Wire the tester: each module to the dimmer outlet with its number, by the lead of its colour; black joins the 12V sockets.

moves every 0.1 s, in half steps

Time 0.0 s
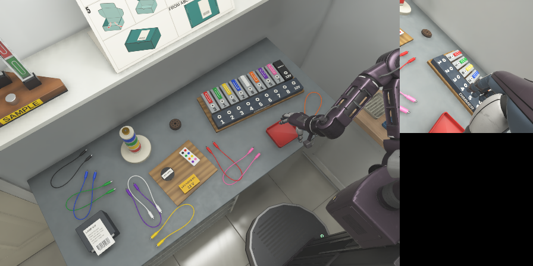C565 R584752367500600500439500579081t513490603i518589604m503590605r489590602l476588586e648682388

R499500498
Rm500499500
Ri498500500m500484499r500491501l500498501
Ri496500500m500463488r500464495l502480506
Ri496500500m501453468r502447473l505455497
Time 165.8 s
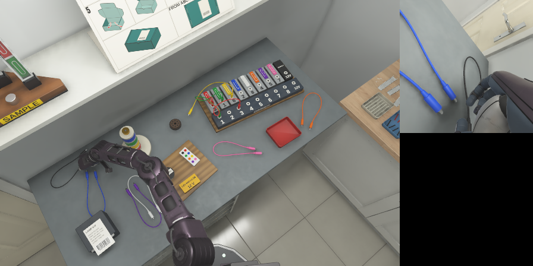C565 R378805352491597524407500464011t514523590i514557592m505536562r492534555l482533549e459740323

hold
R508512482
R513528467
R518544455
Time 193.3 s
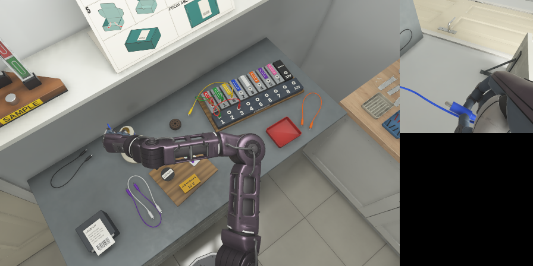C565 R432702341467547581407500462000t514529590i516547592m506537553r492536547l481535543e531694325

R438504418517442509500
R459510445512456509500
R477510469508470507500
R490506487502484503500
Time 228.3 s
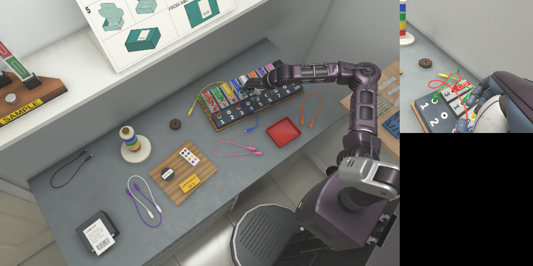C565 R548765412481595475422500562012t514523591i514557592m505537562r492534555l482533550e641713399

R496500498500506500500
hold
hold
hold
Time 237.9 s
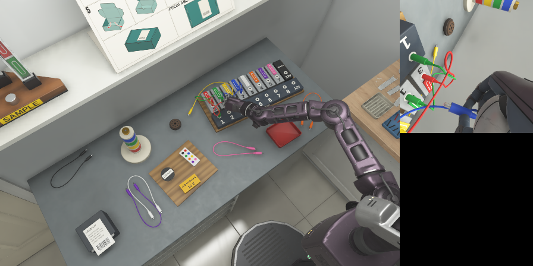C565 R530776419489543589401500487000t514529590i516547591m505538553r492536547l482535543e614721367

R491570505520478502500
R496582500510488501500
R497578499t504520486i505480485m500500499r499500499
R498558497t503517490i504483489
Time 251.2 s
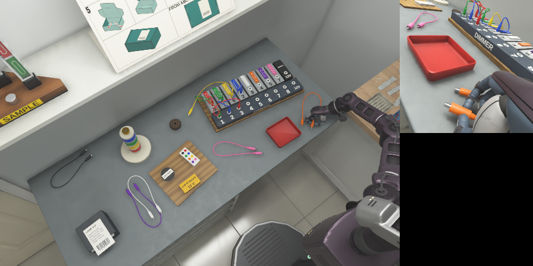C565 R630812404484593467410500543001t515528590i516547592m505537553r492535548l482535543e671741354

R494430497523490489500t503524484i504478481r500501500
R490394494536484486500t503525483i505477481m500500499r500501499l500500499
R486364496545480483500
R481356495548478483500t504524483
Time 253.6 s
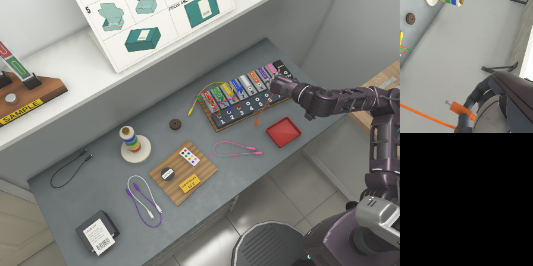C565 R563704393502544590400500502000t515529590i516547592m505537553r492536547l482535543e647703366

R397508463513508499500e402438495
R428508472512506500500e428454491
R463506484507504500500e464476493
Re486488496
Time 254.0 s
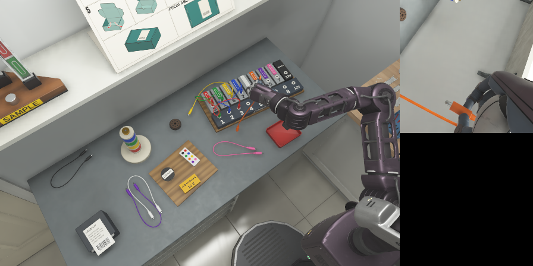C565 R547705388506537593400500507000t515529590i516547592m505537553r492536547l482535543e632693365

hold
hold
hold
hold
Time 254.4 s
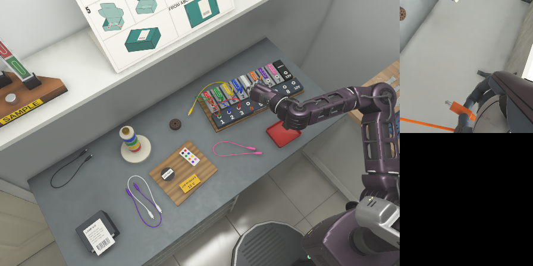C565 R548705388506537593400500507000t515529590i516547592m505537553r492536547l482535543e632693364

hold
hold
hold
hold
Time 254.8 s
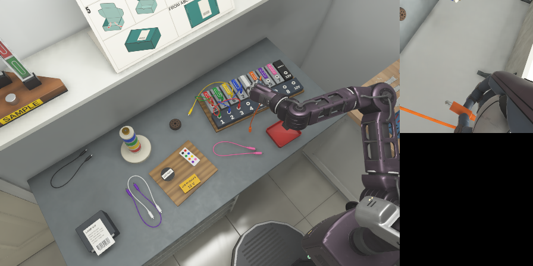C565 R548705388506537593400500506000t515529590i516547592m505537553r492536547l482535543e632693364

hold
hold
B499498502
B495490509
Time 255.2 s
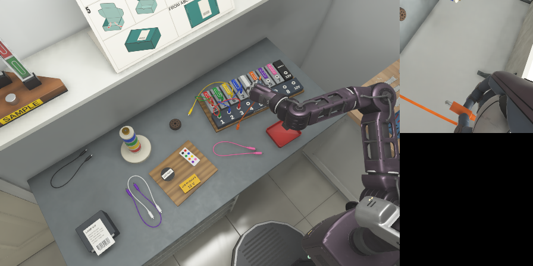C565 R547706388506537593400500506000t515529590i516547592m505537553r492536547l482535543e632693364

B490477521
B484464533
B479453543
B476446548
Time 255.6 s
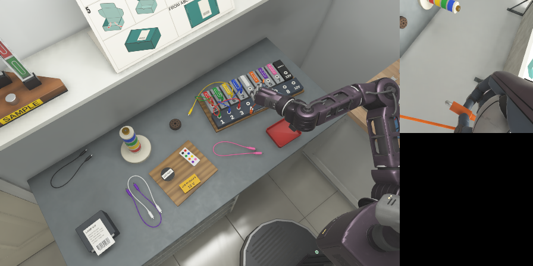C565 R551705385497537593400500496000t515529590i516547592m505537553r492536547l482535543e637693369

B476443551
B477446549
B479452545
B483462535
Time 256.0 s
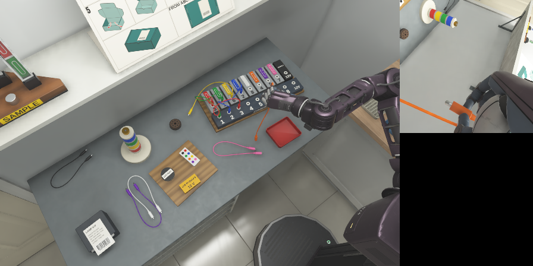C565 R558705382484537591401500483000t515529590i516547592m505537553r492536547l482535543e644693377

B489474524
B495488511
hold
hold
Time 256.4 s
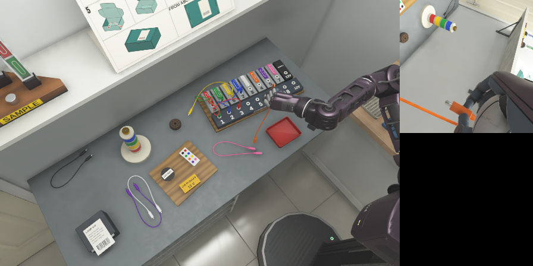C565 R558705381481537591402500480000t515529590i516547592m505537553r492536547l482535543e645693380

hold
R504500500
hold
hold
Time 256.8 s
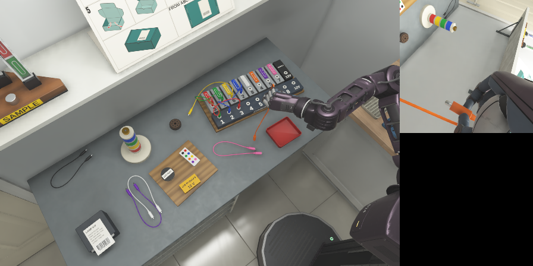C565 R558706381481537591402500480000t515529590i516547592m505537553r492536547l482535543e645693380

hold
hold
hold
hold
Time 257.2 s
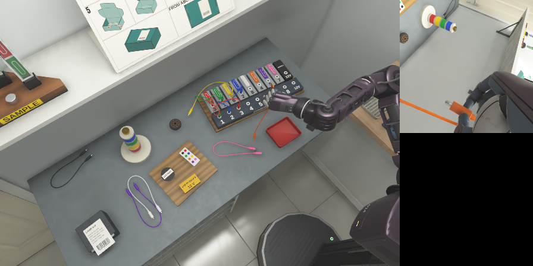C565 R558706381481537591402500480000t515529590i516547592m505537553r492536547l482535543e645693380

hold
hold
hold
hold
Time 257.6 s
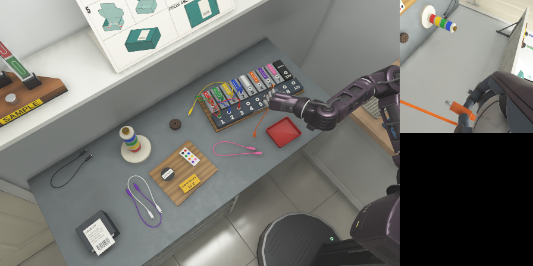C565 R558706381481537591402500480000t515529590i516547592m505537553r492536547l482535543e645693380

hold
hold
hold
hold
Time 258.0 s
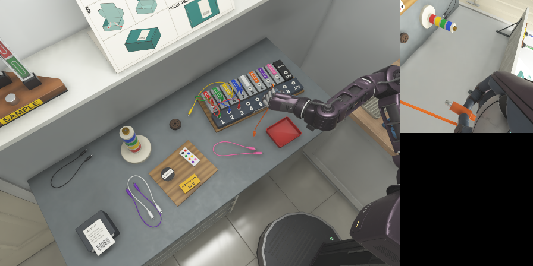C565 R558706381481537591402500480000t515529590i516547592m505537553r492536547l482535543e645693380

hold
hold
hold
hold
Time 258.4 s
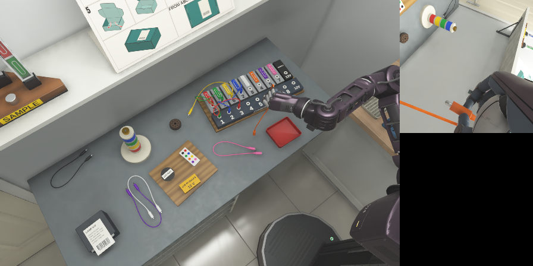C565 R558706381481537591402500480000t515529590i516547592m505537553r492536547l482535543e645693380

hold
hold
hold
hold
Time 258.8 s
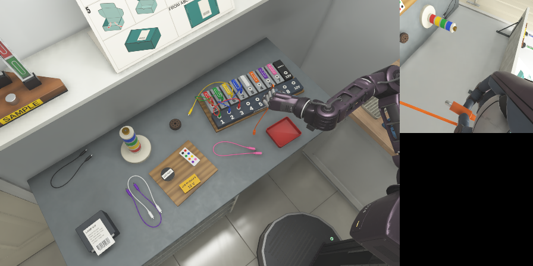C565 R558706381481537591402500480000t515529590i516547592m505537553r492536547l482535543e645693380

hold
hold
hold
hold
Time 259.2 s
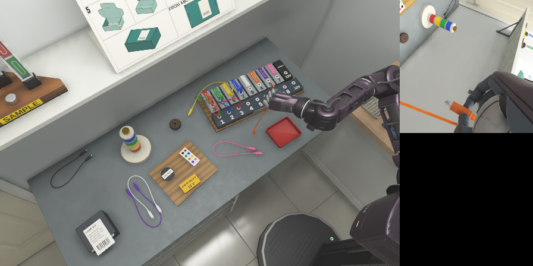C565 R558706381481537591402500480000t515529590i516547592m505537553r492536547l482535543e645693380

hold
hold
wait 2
R503516498e507496500
R509536499e513496502
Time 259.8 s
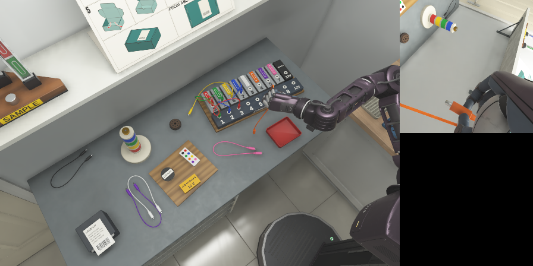C565 R558707381481537591402500480000t515529590i516547592m505537553r492536547l482535543e646693380

R516572500e518498503
R522598506e517506506
R520614523e517528513
R513614546t505524483i506477482e518548519
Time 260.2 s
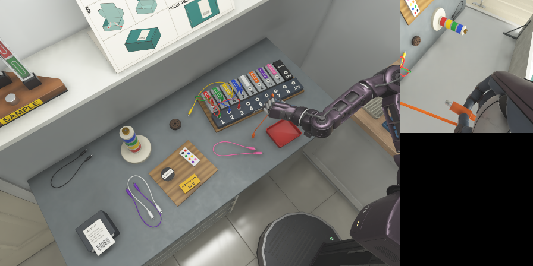C565 R561725384481537591402500480000t515529590i516547592m505537553r492536547l482535543e649694381

R503608572499496498500e529570525
R492600593499488498500e537580524
R485598606500476500500e547578521
R482602608501466502500e539572515
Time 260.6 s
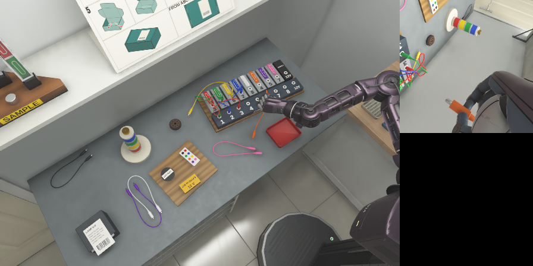C565 R559745401473538589404500471000t517529590i515547592m505537553r492536547l482535543e655707385

R481608606501466502500
R478610605500472500500
R478610601500482500500
R477610595
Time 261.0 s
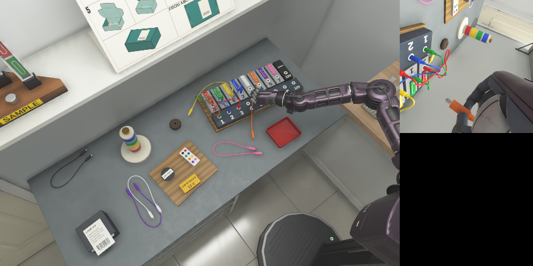C565 R555766421459538583410500456000t517529590i515547592m505537553r492536547l482535543e656721386

R483614575
R489612553
R497604527
R502588511
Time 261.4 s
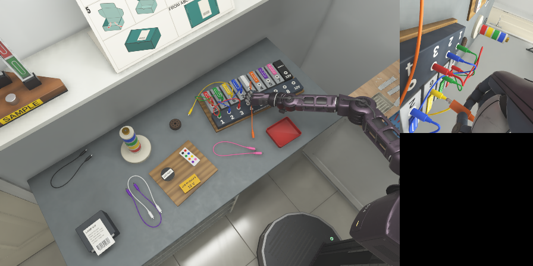C565 R553786431459538583410500455000t517530590i515547592m505537553r492536547l482535543e649742382

R503562501
R502536499t502523483i506477480
R501514497
hold
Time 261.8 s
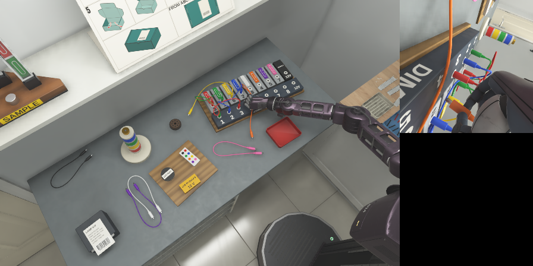C565 R554793431459537583410500456000t517529590i515547592m505537553r492536547l482535543e648751377

hold
R499498498
hold
hold
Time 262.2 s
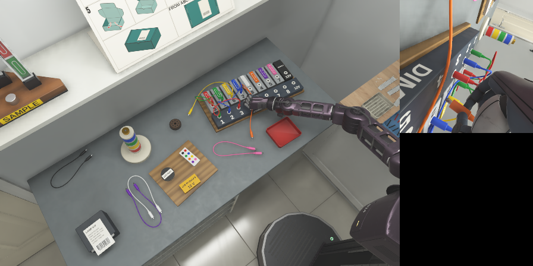C565 R554793431459537583410500456000t517529590i515547592m505537553r492536547l482535543e647752377

hold
hold
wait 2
R501502495503500494500
R505506493506500490500
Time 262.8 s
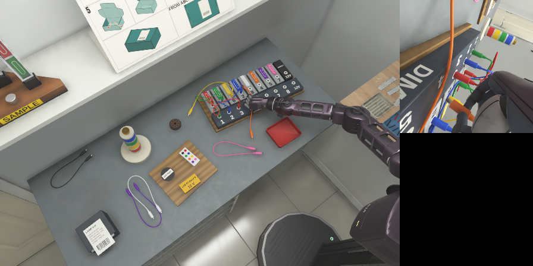C565 R554794431460537584410502456000t517529590i515547592m505537553r492536547l482535543e647751377

R506510494
R504514495502500496500
R501512497
R498508497
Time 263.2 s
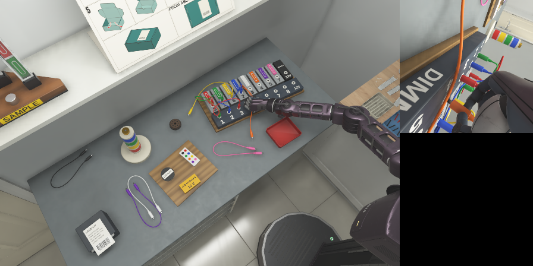C565 R554796431461537584411505456000t517529590i515547592m505537553r492536547l482535543e647751377

R499504498
R501504497
Rt501523483i506477479
hold
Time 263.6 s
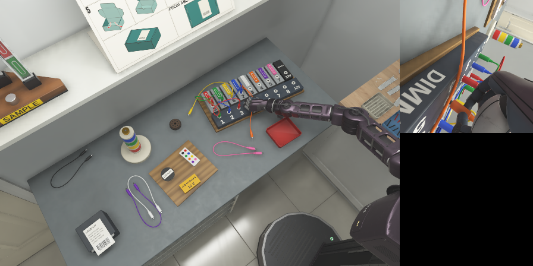C565 R554797431461537584410505456000t517530590i515547592m505537553r492536547l482535543e647752377

hold
hold
R500504496
R500508493
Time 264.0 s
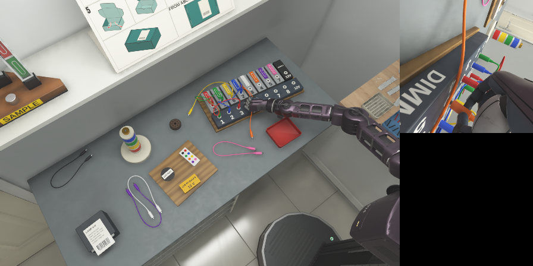C565 R554797431461537584410505456000t516530590i515547592m505537553r492536547l482535543e646752377

R501512495
R504516495
R504518500
R504520500
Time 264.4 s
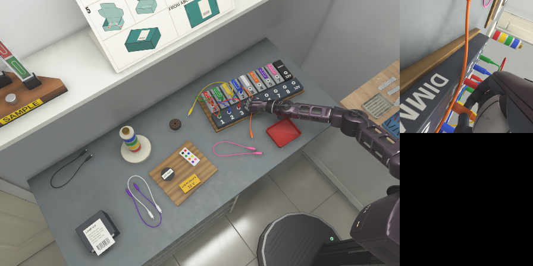C565 R554798430460537584410505456000t515530590i515547592m505537553r492536547l482535543e646754376

R505524501
R508526502t503522484
hold
hold
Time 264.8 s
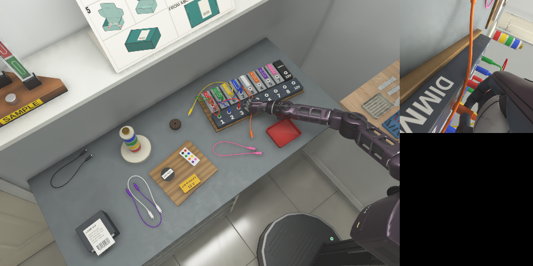C565 R554800430460537584410504456000t514530589i515548592m505537553r492536547l482535543e646756374

R505512501
R503506501
R502500499
R502496499
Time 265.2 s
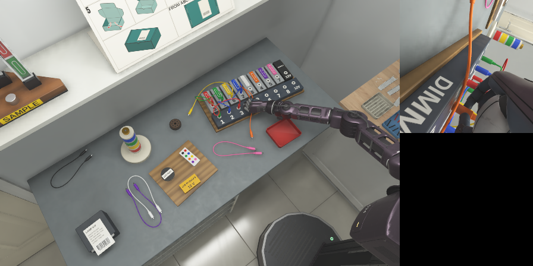C565 R554799430460537584410505456000t515530590i515548592m505537553r492536547l482535543e646755375

R502496499
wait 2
Rt502518488i505481486
Rt500507497i501492497
Rt500499500i500501500
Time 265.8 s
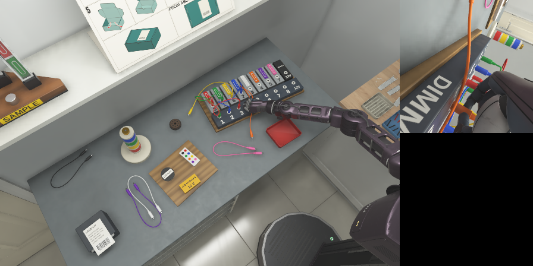C565 R554799430460537584411505456000t515530590i515548593m505537553r492536547l482535543e646754376

Rt500497500i500503500
Rt500495500i500504499
Rt499491500i499508498m500499504r500500501l500500502
Rt499495500m500500505r500498505l500499503
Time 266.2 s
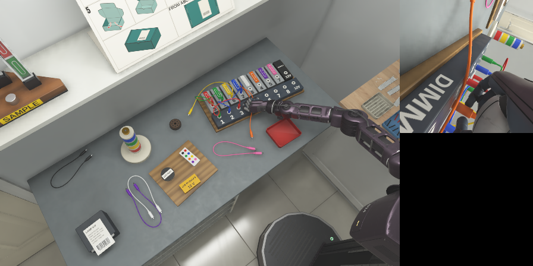C565 R555799431461537584410505456011t515523590i514555591m505537555r492536548l481535544e646754376

Ri499504499m500500505r500499504l501498505
Ri500500501m500500505l500499503
R500496496t500500501i500499501m500500504r500500502l500500503
R500492496i500499500m500500503
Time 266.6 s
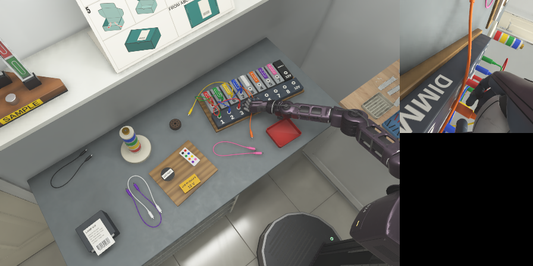C565 R555799430461537584410505456012t514522590i514557592m505537560r492535552l481533548e646754376

R499486498m500500502r500500502l501500502
R497480499r500500502
R496474498
R498472497r500500501
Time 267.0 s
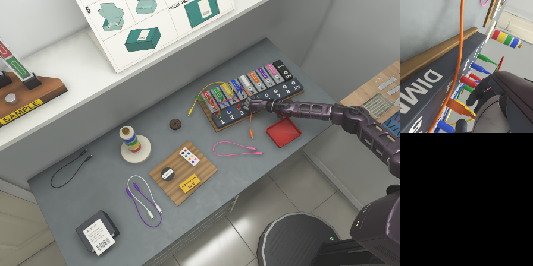C565 R554796430461537584410505456012t514522591i514557591m505537562r492534554l482533550e647751377

R501478497r500500501
hold
Rr500499501
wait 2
R507488484
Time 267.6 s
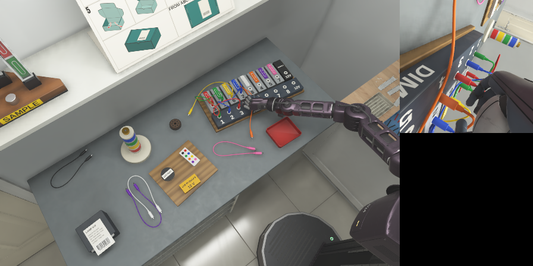C565 R554794430461537584410505456012t514522591i514557591m505537562r492534556l482533550e647749379

R511474471
R517454462
R517442462
R513440474
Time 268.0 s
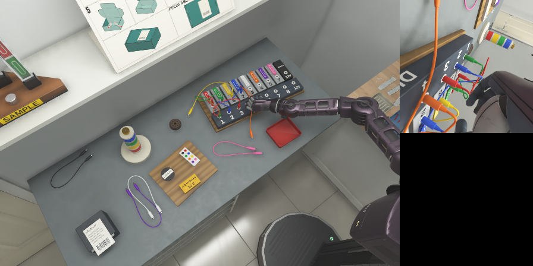C565 R557787425461537584410505456012t514522591i514557591m505537562r492534556l482533550e653741382

R505440485499500498500e510438517
R500422493496500498500e503418517
R498402489491502496500
R502404476476506491500
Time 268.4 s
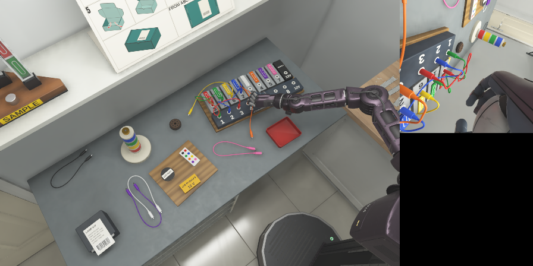C565 R557773423461539583410505456012t514522591i514557591m505537562r492533556l482533550e655727386

R506426462463510484500
R508454451451512480500
R509474448446514478500e460382475
R508488454449512481500e460404470
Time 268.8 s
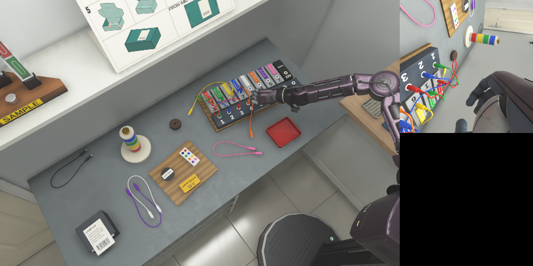C565 R559764416470561574409504460012t514522591i514557591m505537562r492533556l482533550e650703384

R507496461459510485500e460426470
R507500468464510486500e467448475
R505502474471510489500e480474486
R504504475474508492500e497500499
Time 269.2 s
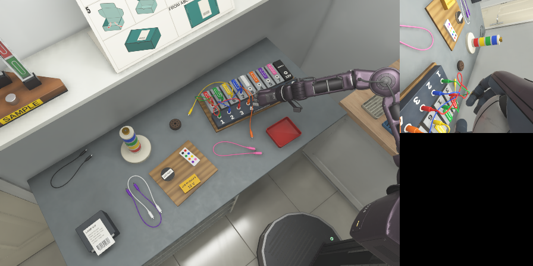C565 R560764409483582555406503466012t514522591i514557591m505537562r492533556l482533550e644693379

R503504482484504496500e506512506
R503502489e506510506
R501502495497500499500e502508503
Re500502500
